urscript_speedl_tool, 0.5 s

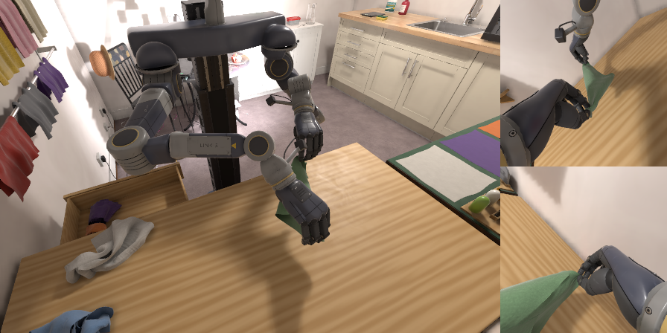R 136 484 301, 18 96 -20, 64 -27 -72, 0, tips 16 43 122, 20 56 125, 4 55 124, -13 52 122, -28 54 109. L 154 485 577, 3 95 -33, -7 33 94, 0, tips 16 -42 123, 21 -55 125, 4 -54 124, -13 -51 122, -28 -53 109. Base. Camera 1449, -2 67 74, 100 3 0

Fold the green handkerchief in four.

speedl(in_tool([0.025, 0.065, -0.085, -0.17, 0.01, -0.01]), a=5) # right
rq_move(255) # right
set_thumb([0.000, 0.000, 0.000]) # right
set_index([0.000, 0.000, 0.000]) # right
set_middle([0.000, 0.000, 0.000]) # right
set_ring([0.000, 0.000, 0.000]) # right
set_little([0.000, 0.000, 0.000]) # right
speedl(in_tool([-0.046, -0.041, -0.092, 0.08, 0.00, -0.01]), a=5) # left
rq_move(255) # left
set_thumb([0.000, 0.000, 0.000]) # left
set_index([0.000, 0.000, 0.000]) # left
set_middle([0.000, 0.000, 0.000]) # left
set_ring([0.000, 0.000, 0.000]) # left
set_little([0.000, 0.000, 0.000]) # left
set_base([0.000, 0.000, 0.000])
